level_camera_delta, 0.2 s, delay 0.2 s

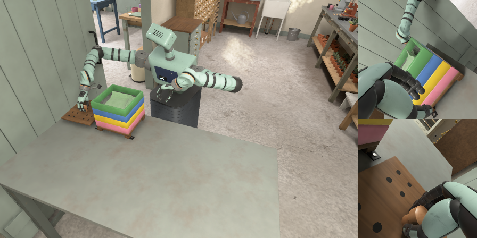R -555 807 1060, 0 100 0, -32 0 -95, 16, tips 13 23 104, 18 52 105, 3 53 105. L -55 638 947, -21 97 -7, 92 18 -34, 19, tips 13 -24 104, 17 -55 105, 4 -54 105. Base. Camera 858, 3 63 77, 100 -4 0

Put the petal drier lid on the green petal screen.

R501484500500500500485t501512497i499491497m500496498 L500500500500500500499t500501500i500500500m500500500 B500500500
